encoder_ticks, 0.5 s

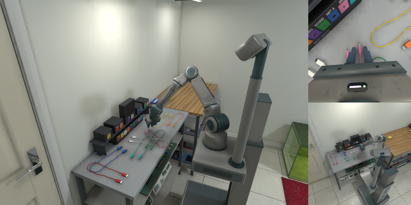R joints -135 -45 -123 123 -96 53 118, 560 -72 48, 37 -33 -87, -67 -75 0, 22. Torso joints 472. Base. Camera 65 1116 848, 33 -85 -42, -93 -36 0
511,1532,649,3444,957,2652,3387,22,472,0,0,2048

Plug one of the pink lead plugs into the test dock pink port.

504,1516,638,3440,938,2652,3396,22,472,0,0,2048
